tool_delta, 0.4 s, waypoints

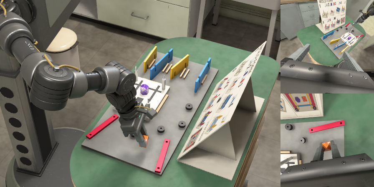R 5 1178 1028, 34 94 -9, -27 0 -96, 23. L 173 951 1703, 22 59 -78, -96 0 -28, 110. Base. Camera 1246, 0 68 73, 100 1 0

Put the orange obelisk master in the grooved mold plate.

R499439445497500505477 L500500500 B500500500
